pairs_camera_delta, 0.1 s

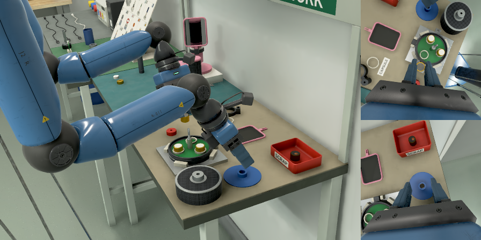R 148 86 1014, 54 67 52, 31 41 -86, 50. L 12 -23 1164, 33 94 8, -81 32 -49, 23. Base. Camera 616, -8 -88 -46

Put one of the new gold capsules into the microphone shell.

L: position x=+6 y=+5 z=-23 rotation rx=-0.6 ry=+6.8 rz=+2.4 grip=-22 | base forward=+0 left=+0 turn_left=+0.0
